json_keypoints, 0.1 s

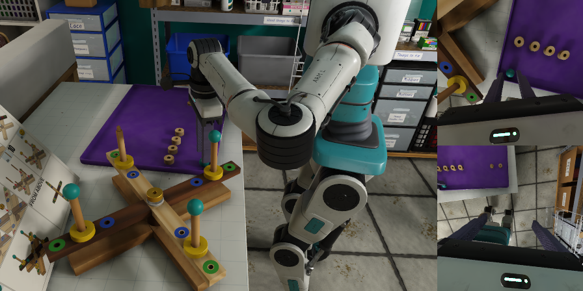R 277 -128 347, 0 0 -100, 0 -100 0, 128. L 332 314 47, 0 0 -100, 56 -83 0, 37. Base. Camera 102 991 568, 22 -79 -57, -95 -29 3
{"right": {"points": [277.4, -128.3, 467.1, 277.4, -54.0, 347.2, 277.3, -202.0, 346.9]}, "left": {"points": [332.1, 314.0, 167.0, 348.2, 290.1, 47.1, 316.1, 337.2, 46.9]}, "base": [0.0, 0.0, 0.000]}

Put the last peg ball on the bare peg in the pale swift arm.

{"right": {"points": [277.7, -128.2, 467.0, 277.7, -54.0, 347.1, 277.6, -202.0, 346.8]}, "left": {"points": [332.0, 313.9, 149.0, 348.2, 290.1, 29.1, 316.1, 337.2, 28.9]}, "base": [-0.1, 0.0, 0.000]}
